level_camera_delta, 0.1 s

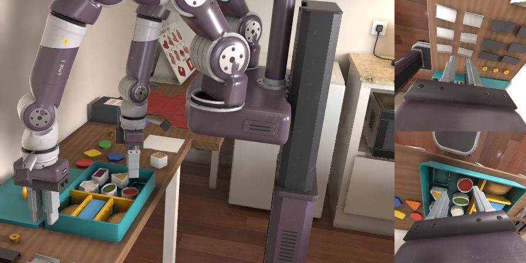R -143 564 1136, -1 100 -1, 20 -1 -98, 58. L -279 522 811, 1 100 0, -98 1 21, 24. Base. Camera 669, 2 37 93, 100 -6 0

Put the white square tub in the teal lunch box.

R516489565501480499500 L500500501500500500500 B500500500
